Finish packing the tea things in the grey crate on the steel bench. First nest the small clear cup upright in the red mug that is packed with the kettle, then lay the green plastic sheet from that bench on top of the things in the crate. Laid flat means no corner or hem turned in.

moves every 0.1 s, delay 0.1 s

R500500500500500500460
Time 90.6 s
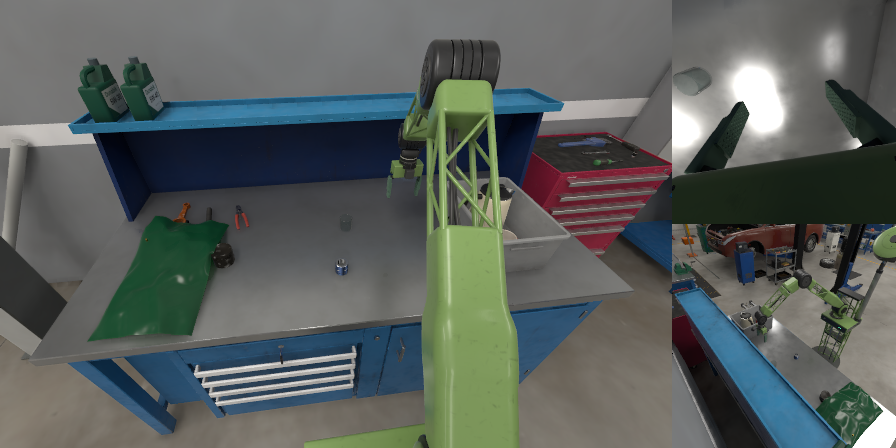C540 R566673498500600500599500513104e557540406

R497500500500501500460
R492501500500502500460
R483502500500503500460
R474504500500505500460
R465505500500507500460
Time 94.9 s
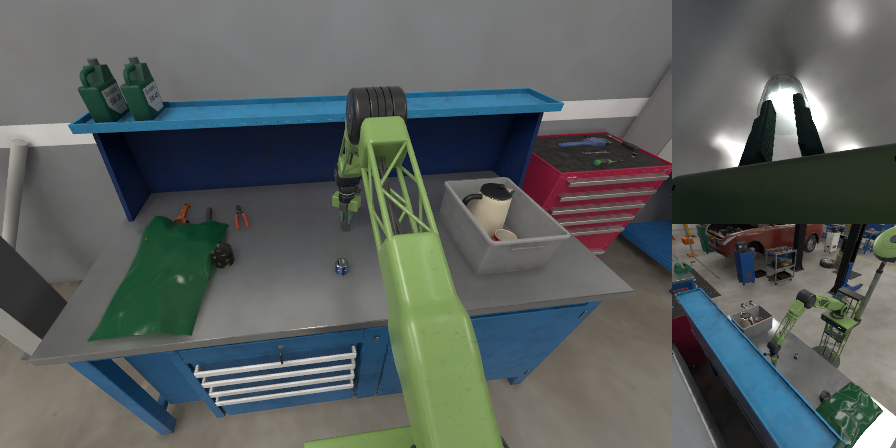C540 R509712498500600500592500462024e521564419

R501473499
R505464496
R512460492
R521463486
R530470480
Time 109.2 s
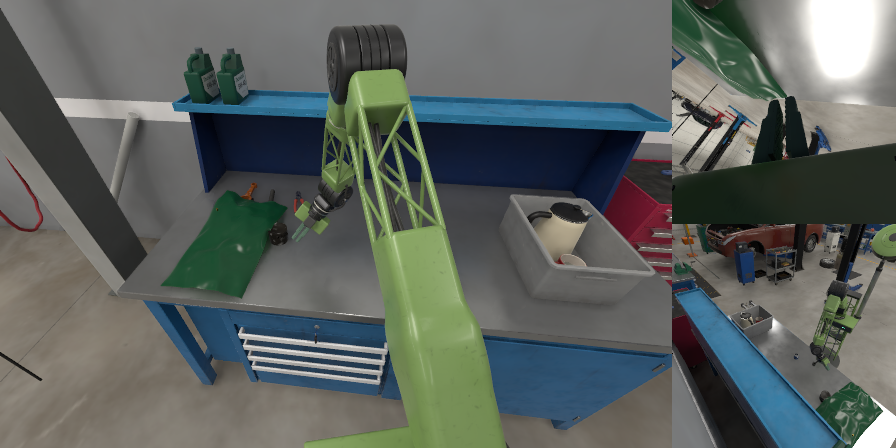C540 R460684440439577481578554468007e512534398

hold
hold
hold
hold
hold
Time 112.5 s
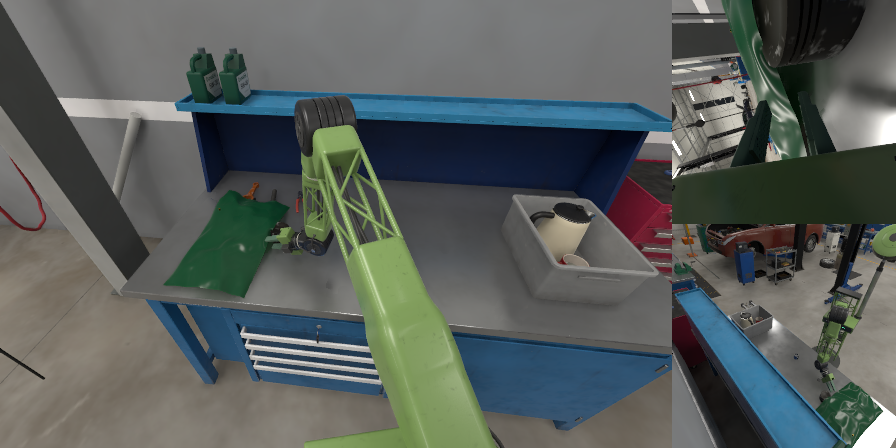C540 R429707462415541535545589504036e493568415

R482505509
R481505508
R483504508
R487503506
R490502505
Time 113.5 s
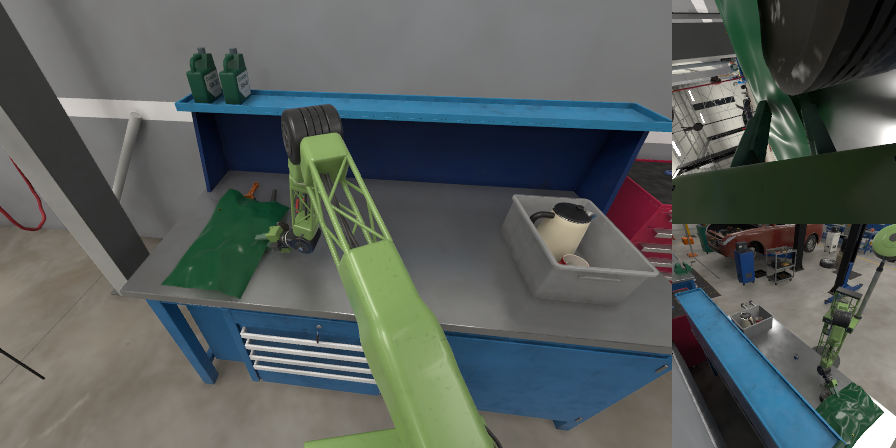C540 R418709467415541535545589504036e485573414

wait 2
R500500500500500500490
R500500500500500500490
R500500500500500500490
R500500500500500500490
R500500500500500500490
R500500500500500500490
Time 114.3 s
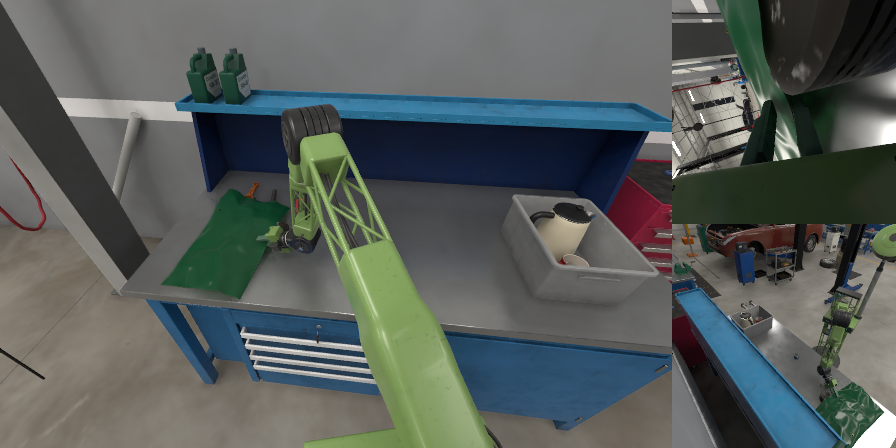C540 R418709467415541535545589504016e485573414

R500500500500500500492
R500500500500500500494
hold
hold
hold
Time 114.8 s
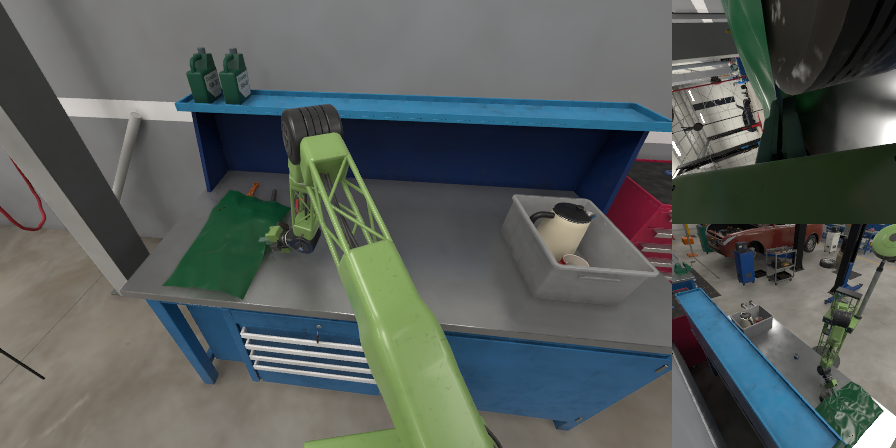C540 R418709467415541535545589504002e485573414

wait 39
R500499500
R500495500499500500500
R499489500
R498479500499500500500
R497470500498500499500
R497461500497500499500
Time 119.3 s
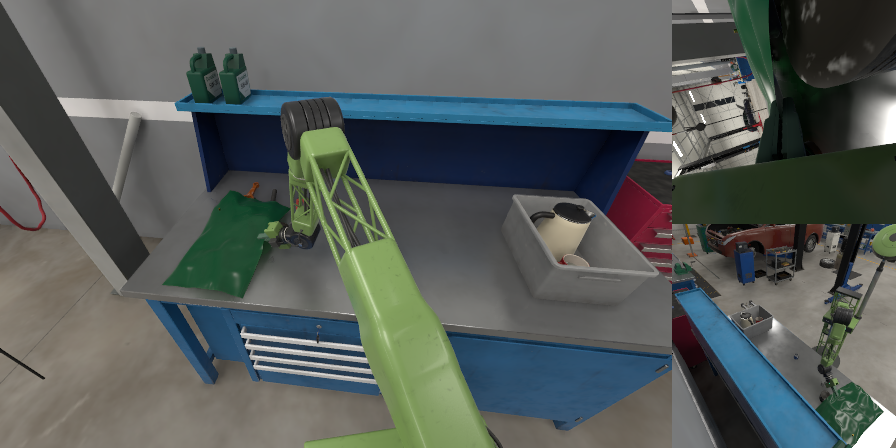C540 R418703467415541534545589503002e485569412

R496456500497500499500
R496454501497500500500
R497454501497500500500
R499455501497500500500
R500454501497500499500
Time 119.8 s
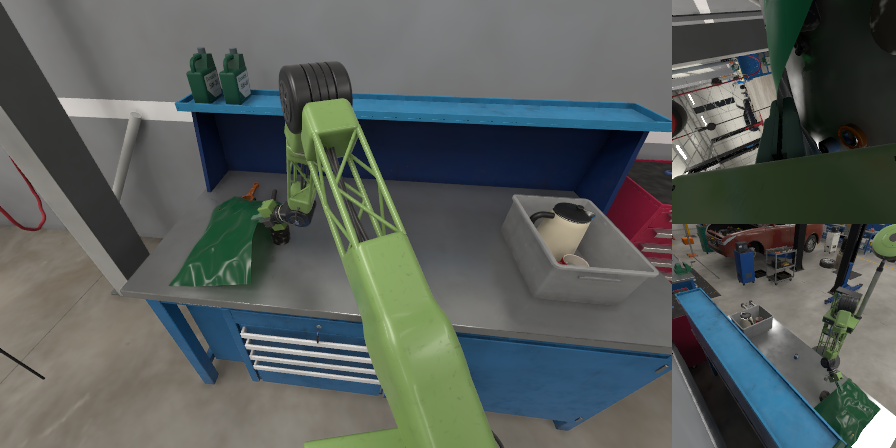C540 R416679467416544532546589498002e489549401

R503454502497500499500
R505454502497500500500
R508455502497500500500
R510454503497500499500
R514453503497500499500
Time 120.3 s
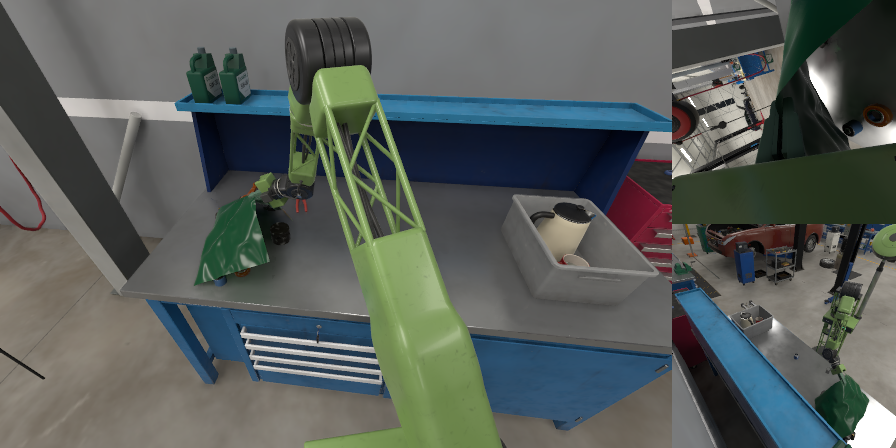C540 R419654468416547529547588493002e495531390

R517453504497500500500
R520455504496500500500
R521457504496500500500
R520462504497500500500
R518469504498500499500
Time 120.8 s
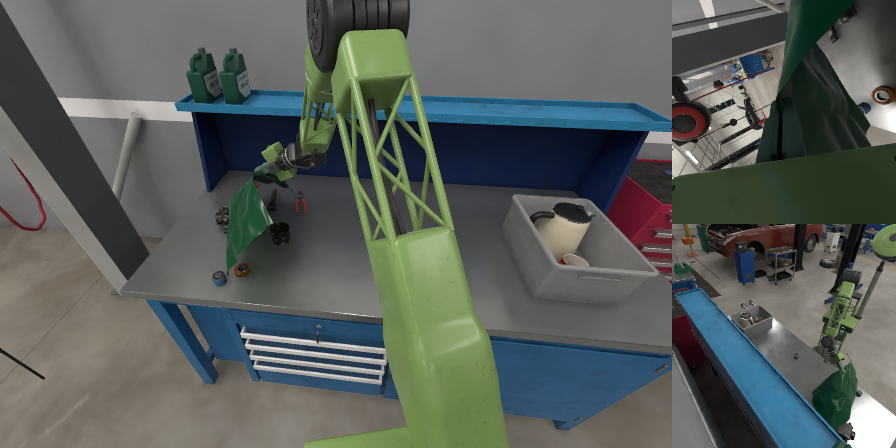C540 R429629470417549526547587487002e506516379

R513479503
R507487502499500500500
R503495501
hold
R500500500
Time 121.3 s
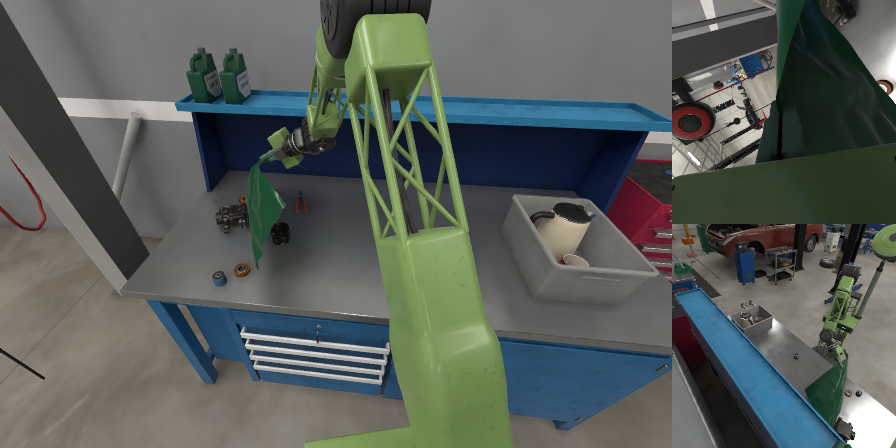C540 R434621471417550525548586485002e511511374

hold
hold
hold
hold
hold
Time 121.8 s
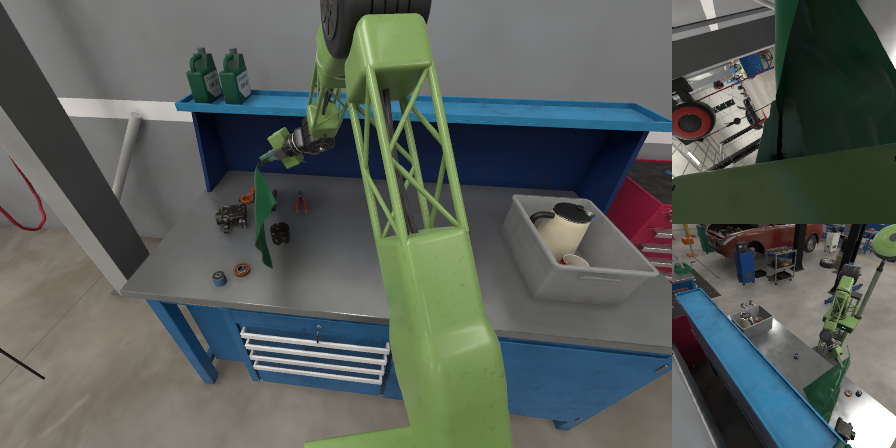C540 R434621472417550525548587485002e511511375

hold
hold
hold
hold
hold
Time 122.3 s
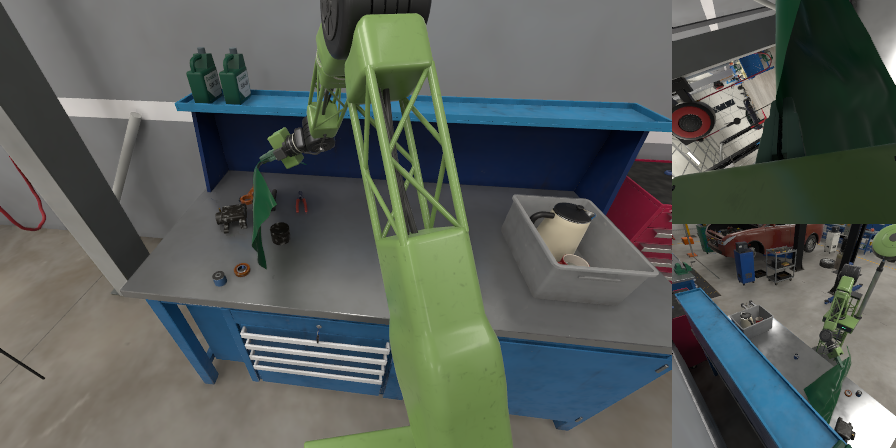C540 R434621472417550525548587485002e511511375

hold
B500498500
B499494500
B497490500
B496485500
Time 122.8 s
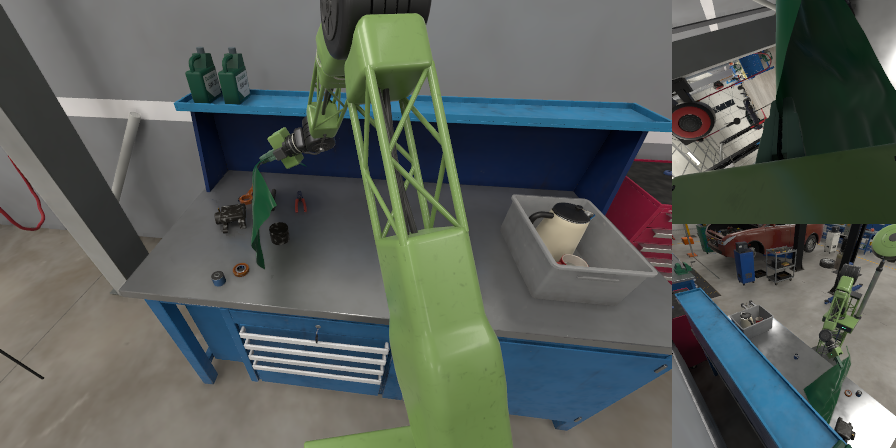C540 R434621472417550525548586485002e511511375

B496480500
B494475500
B492471500
B492467501
B491463501
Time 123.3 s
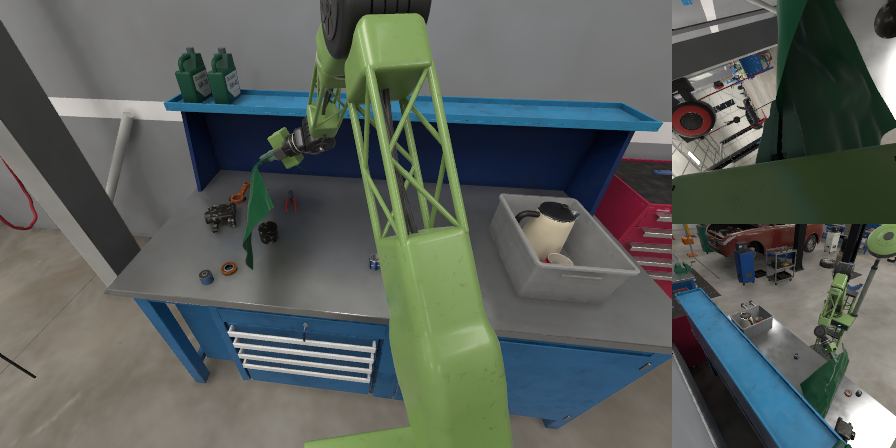C540 R434621472417550525548587485002e510511375

B490459501
B489454500
B487451500
B487448500
B487445501
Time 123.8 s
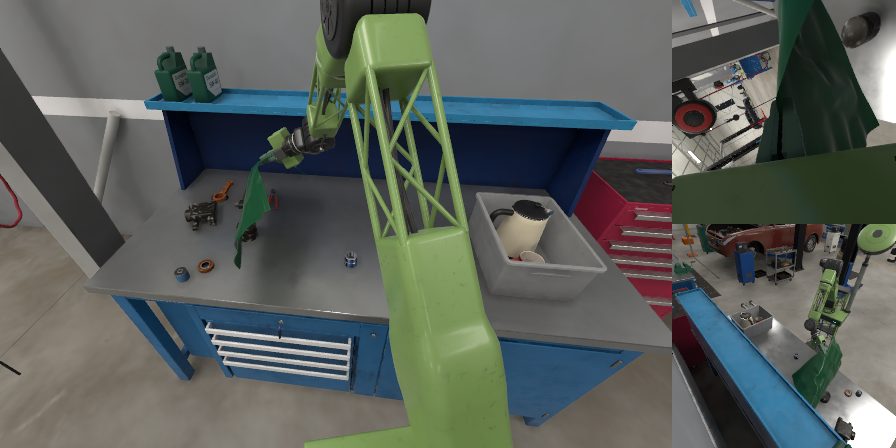C540 R434621472417550525548587485002e508511375

B485442501
B484439501
R500499500 B484436501
B484434501
B483433500
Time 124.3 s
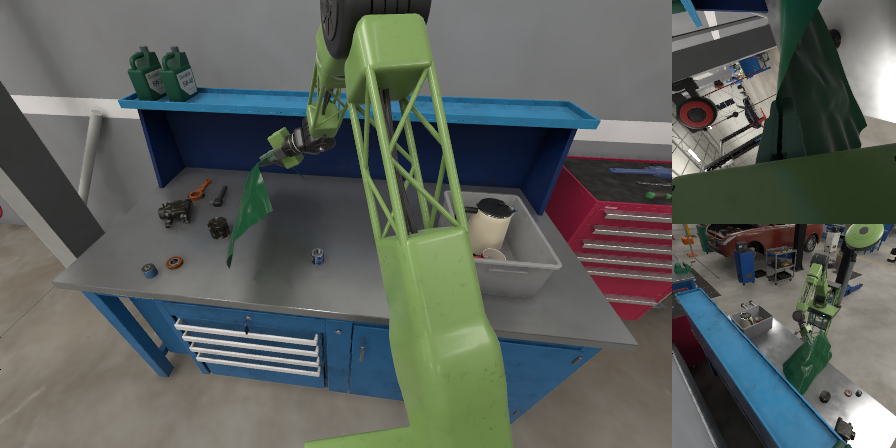C540 R434621472417550525548587485002e508511375

B482432500
B482430501
B482429501
B482429501
B482429501
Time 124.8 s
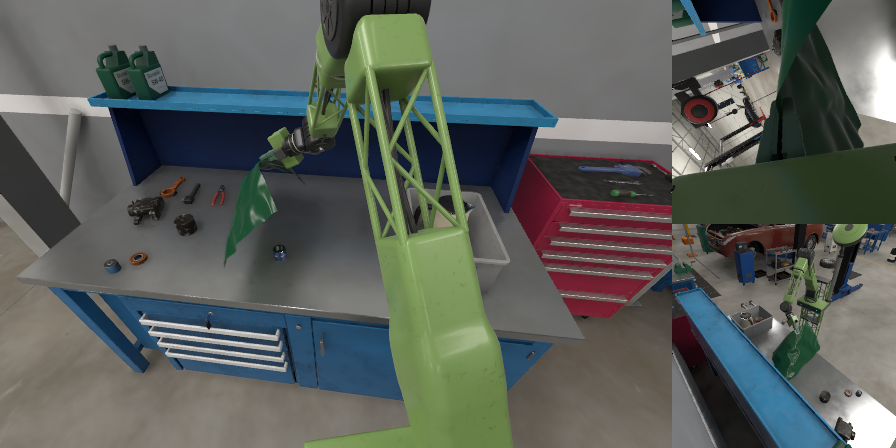C540 R434621472417550525548587485002e507511375

B482430501
B482430500
B482431500
B482432501
B483433501
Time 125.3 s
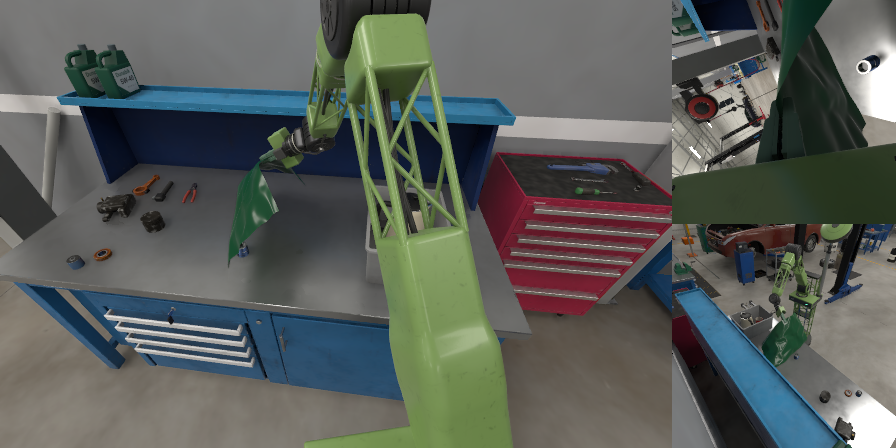C540 R434621472417550525548587485002e507511375

B484435501
B484437501
B484440501
B484443500
B485445500
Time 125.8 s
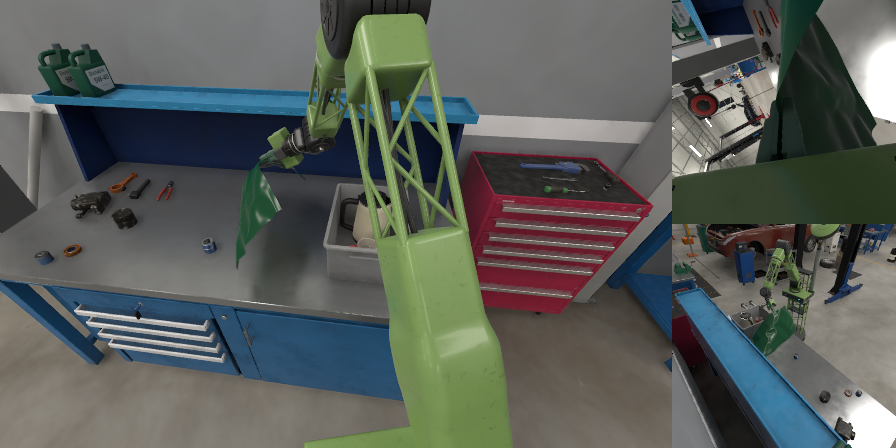C540 R434621472417550525548587485002e508511375

B487448501
B488452501
B488456500
B489460500
B491464500
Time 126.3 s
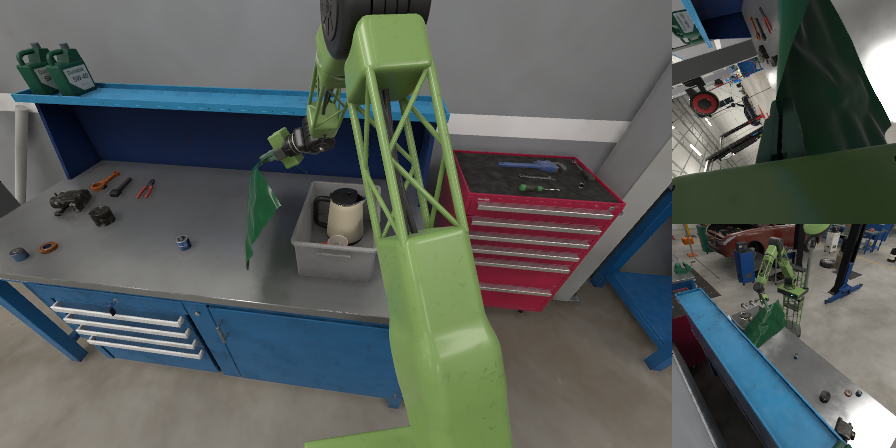C540 R434621472417550525548587485002e509511375

B492468501
B492472501
B493477500
B495481500
B497486500
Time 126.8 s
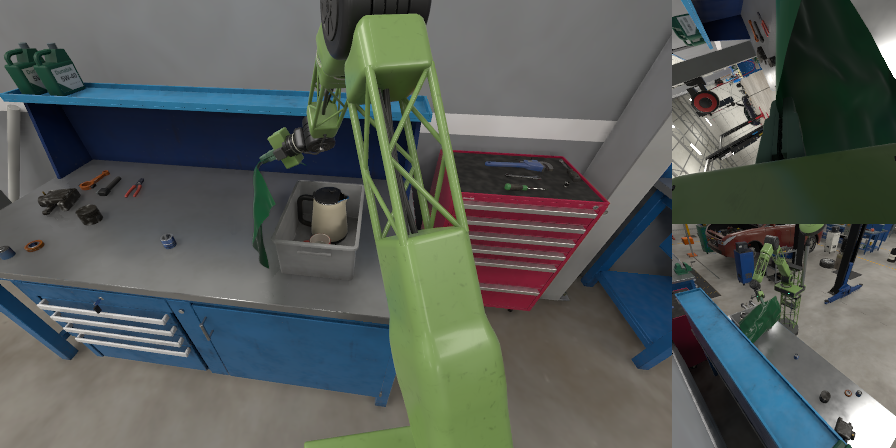C540 R434621472417550525548587485002e510511375

B498491500
B499496500
hold
hold
hold
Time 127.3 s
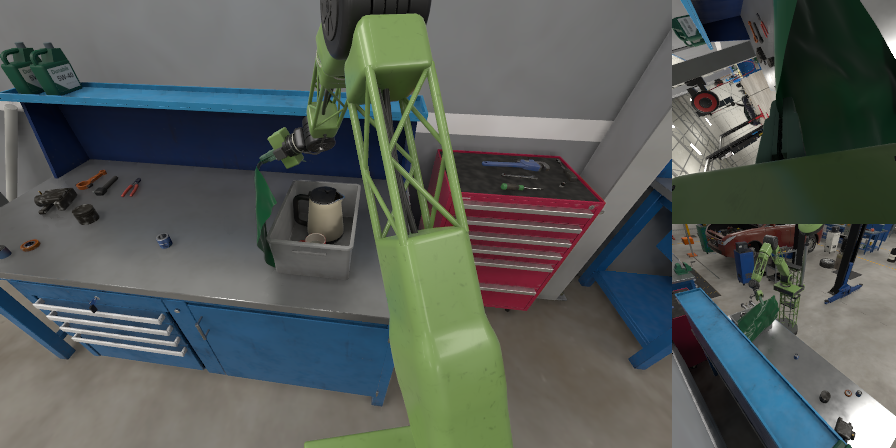C540 R434621472417550525548587485002e511511375

hold
hold
hold
hold
hold
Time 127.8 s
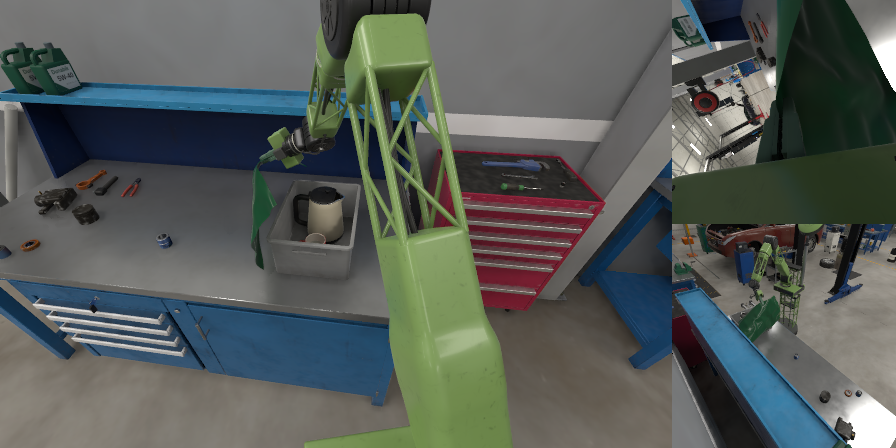C540 R434621472417550525548587485002e511511375

hold
hold
R501500500
R505501500
R511501499
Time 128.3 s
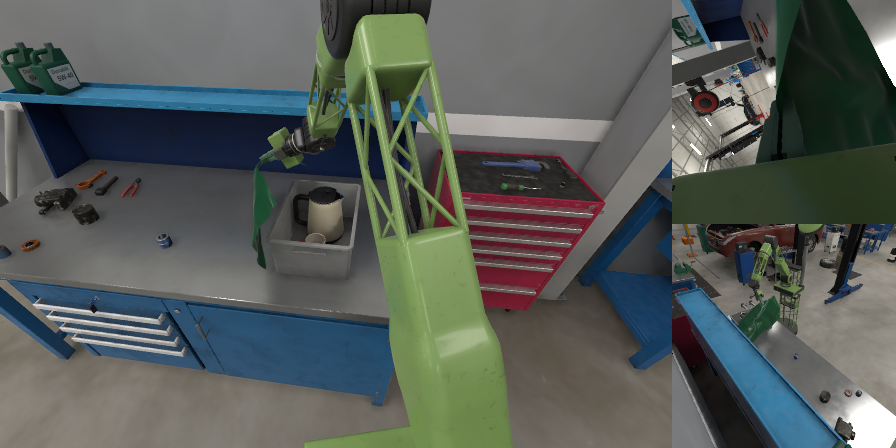C540 R434621472417550525548587485002e511511375

R521502498
R531504497500499501500
R541506496
R548507496500499501500
R550507495501499501500
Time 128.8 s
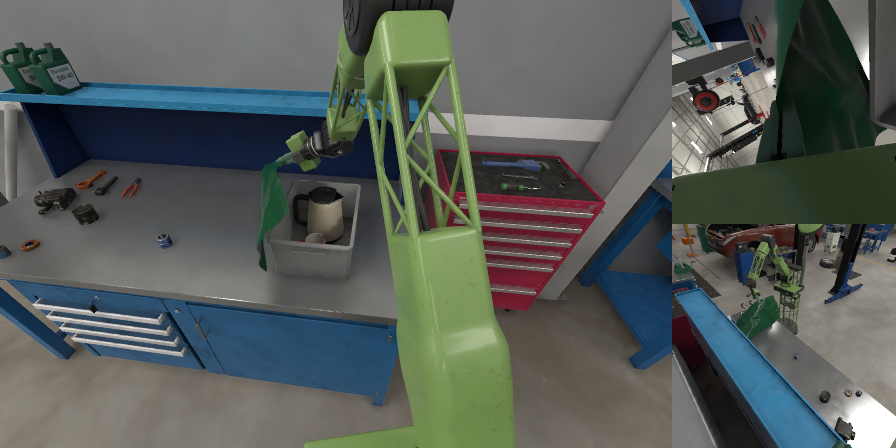C540 R450623470417549525547587485002e519510375

R550510496500499501500
R548514496500498501500
R546516496
R544519495500499501500
R541521494500499501500
